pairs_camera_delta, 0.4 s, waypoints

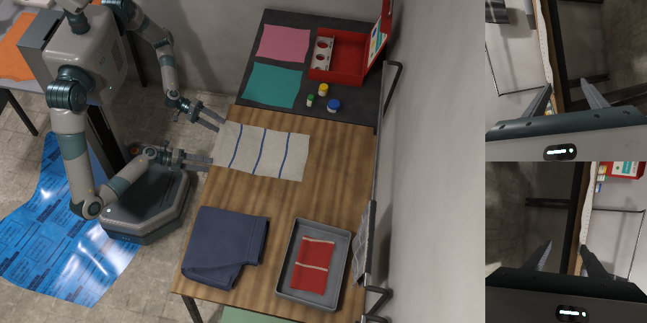R -152 16 1979, 96 15 23, 28 -47 -84, 74. L -103 -167 2096, 87 49 2, -28 46 84, 75. Base. Camera 2436, -2 -54 -84

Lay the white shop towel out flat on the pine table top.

R: position x=+0 y=-9 z=-13 rotation rx=-1.3 ry=+4.6 rz=-3.0 grip=-3 | L: position x=+0 y=-8 z=-12 rotation rx=-1.6 ry=+4.6 rz=-2.9 grip=-4 | base forward=+1 left=+0 turn_left=+0.0
